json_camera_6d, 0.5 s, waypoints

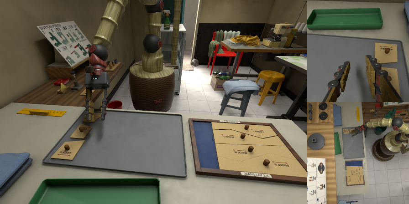R -230 55 592, 5 98 -20, -100 4 -4, 36. Camera 470, -1 -84 -55
{"arm": {"position": [-0.230, 0.055, 0.592], "rotation": [0.032, -0.206, -0.978, -0.998, 0.041, -0.042], "gripper": 0.036}}

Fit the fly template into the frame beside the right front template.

{"arm": {"position": [-0.316, 0.084, 0.619], "rotation": [-0.059, -0.205, -0.977, -0.997, -0.044, 0.070], "gripper": 0.036}}
